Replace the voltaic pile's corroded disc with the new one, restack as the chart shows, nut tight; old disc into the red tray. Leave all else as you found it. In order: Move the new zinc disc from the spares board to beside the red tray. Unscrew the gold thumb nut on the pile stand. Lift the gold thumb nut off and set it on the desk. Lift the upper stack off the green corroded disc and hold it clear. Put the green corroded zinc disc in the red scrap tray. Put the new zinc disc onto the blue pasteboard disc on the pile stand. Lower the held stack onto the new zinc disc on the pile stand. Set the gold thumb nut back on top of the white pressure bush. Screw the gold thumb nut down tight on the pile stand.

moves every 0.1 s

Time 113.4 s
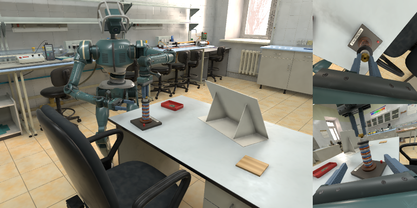C520 R457625582595500470470500405110e343616639 L483607574500600499443499418022e523554638

L500501500501554500500
L500501500501554499500
L500501500501554499500
L499501499501555500500e499497499
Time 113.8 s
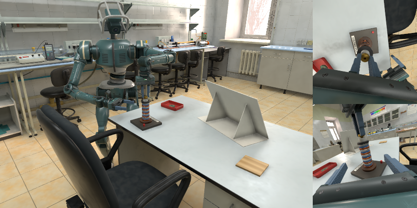C520 R457625582595500470470500405110e342616639 L483607574500600500401500487022e523555638

L499501499501555500500
L499501499501555500500
L499501499501555500500
L498501499500555500500e499497498
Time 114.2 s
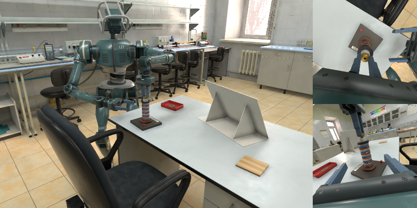C520 R457625582595500470470500405110e343616639 L483607574500600500417500556022e523555637

L498501499500555500500
L498501500501555500500
L498501500501555500500
L498501500501555500500
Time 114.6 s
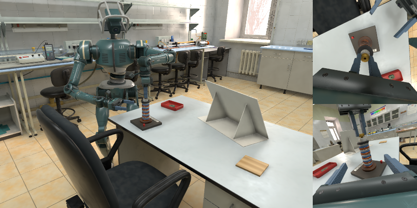C520 R457625582595500470470500405110e343616639 L483607574501600500497500600022e523554637

L498501500501555501500e499498498
L498501500501555500500
L498501501501555500500
L498501501502555500500
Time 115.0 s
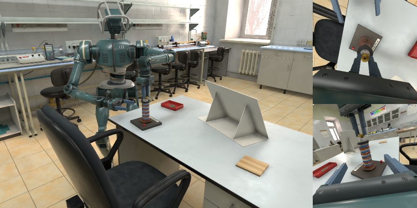C520 R457625582595500470470500405110e342616639 L483607573500600499573500569022e523554638

L498501501502555500500e499498499
L498501501501555500500
L498501501501555500500
L498501502502551500500
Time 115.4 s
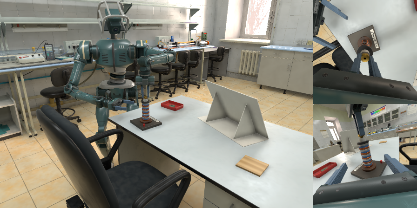C520 R457626582595500470470500405110e343616639 L483608573500600499600500493022e523554637

L499501502501532500500
hold
hold
hold
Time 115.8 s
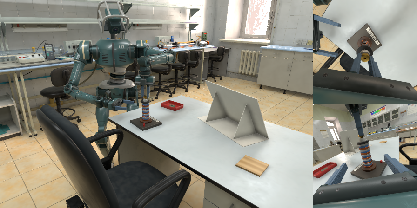C520 R457626582595500470470500405110e343616639 L483608573500600499597500474022e523554637

L499500501501497500511
L499500501501491500500
L500500501500472500500e500497499
L500500500500454500500
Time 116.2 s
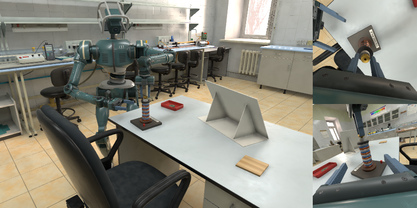C520 R457625582595500470470500405110e343616639 L483608574500600500600500504033e523554637

L500500500499447500500
L500500500499446499500
L500500500500446499500e499498499
L500500500500445500500
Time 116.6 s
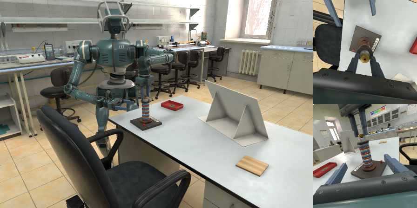C520 R457625582595500470470500405110e343616639 L482608574500600500564499577033e522554637

L500500500499445500500
L500500500499446500500e500499499
L500500500500446500500
L500500500500445500500
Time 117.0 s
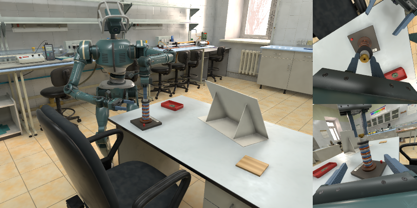C520 R457625582595500470470500405110e343616639 L483608574500600500486500599033e523554637

L500500500499445500500
L500500500499445500500e500498499
L500500500500446500500
L500500500500446500500
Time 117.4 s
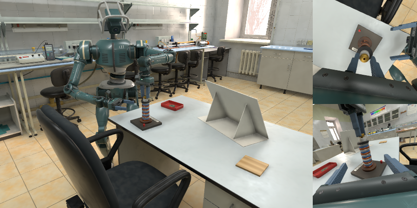C520 R457625582595500470470500405110e343616639 L483608574500600500423500564033e523554637

L500500500499446500500
L500500500499445500500e500497499
L500500500500445500500
L500500500500446500500
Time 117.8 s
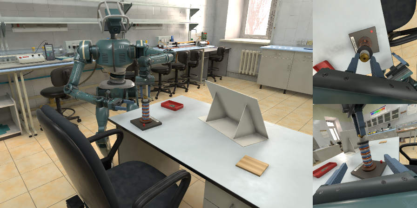C520 R457625582595500470470500405110e343616639 L483608574500600500403500475033e523554637

L500500500499446500500
L500500500499445500500
L500500500500445500500e500499500
L500500500500445500500
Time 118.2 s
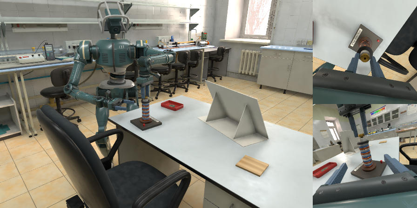C520 R457625582595500470470500405110e343616639 L483608574500600500453500411033e523555637

L500500500499446500500
L500500500499446500500e500498499
L500500500500445500500
L500500500500449500467
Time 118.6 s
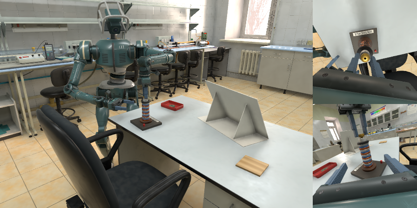C520 R457625582595500470470500405110e342616639 L483608574500600500524500403033e523554637

L500500500500470500500
L500500500500495500500
L500500500500523500500
L500500500500544500500
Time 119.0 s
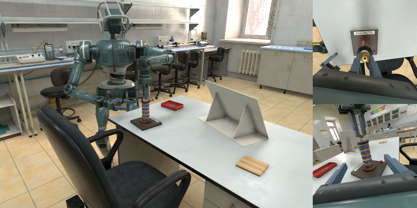C520 R457625582595500470470500405110e342616639 L483608574500600500526500403023e522555637

L499500501500553500500e500496499
L499500500501555500500
L499500500501555500500
L499500500501555500500
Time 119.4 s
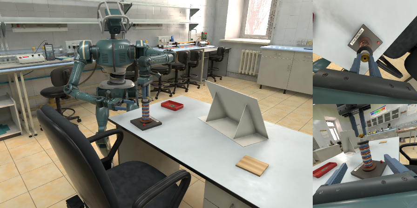C520 R457625582595500470470500405110e342616639 L483608574500600500446500416023e523555637

L499500500501555500500
L499500500501554500500e500498500
L499500500501554500500
L499500500501555500500
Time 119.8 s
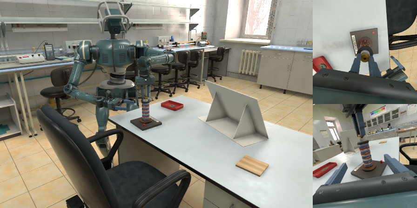C520 R457625582595500470470500405110e342616639 L483608574500600500401500483023e523555637

L499500500501555500500e500498500
L499500500501555500500
L499500500501555500500
L498500500501555501500
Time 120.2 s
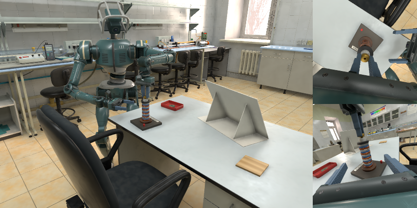C520 R457625582595500470470500405110e342616639 L483608574501600500422500563022e523554637

L498500500501554501500e500498500
L498500500500554501500
L498500500500555501500
L499500500501555500500
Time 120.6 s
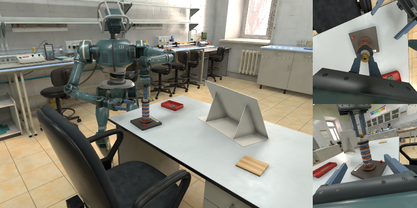C520 R457626582595500470470500405110e343616639 L483608574500600500494500600022e523554637

L498500500501555500500e500498500
L498500500501555500500
L499500501501554500500
L499500501501555500500
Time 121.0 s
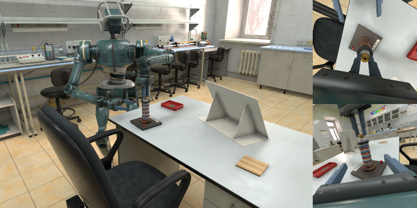C520 R457625582595500470470500405110e343616639 L483608574500600499570500571022e523554637

L499500501501555500500e499498498
L499500501501555500500
L499500501501554500500
L499500501501551500500
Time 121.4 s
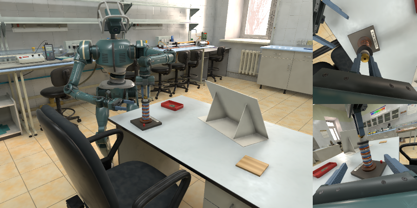C520 R457625582595500470470500405110e342616639 L483608574500600499600500496022e523554638

L499500501501531500500
L499500501501511500500
hold
hold
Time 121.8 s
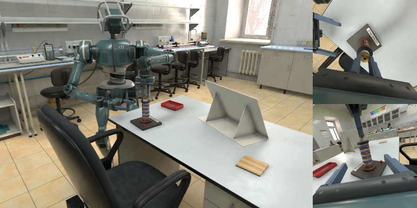C520 R457625582595500470470500405110e342616639 L483608574500600500597500477022e523555638

L499500501501496500511
L499500501501490500500e499496498
L499500500500472500500
L500500499499454500500
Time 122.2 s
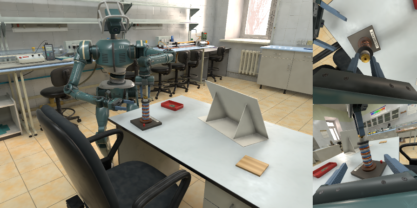C520 R457625582595500470470500405110e342616639 L482608574500600500600500508033e523554637

L500500500500447500500
L501500501500446500500e500498499
L500500500499446499500
L500500500499445499500
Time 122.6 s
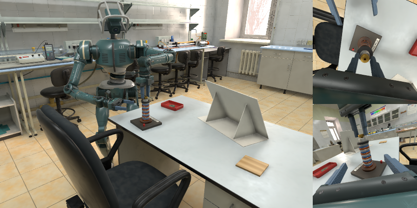C520 R457625582595500470470500405110e342616639 L483608574501600500561500579033e523554637

L500500500500445500500
L500500500500445500500e500499500
L500500500499446500500
L500500500499446500500
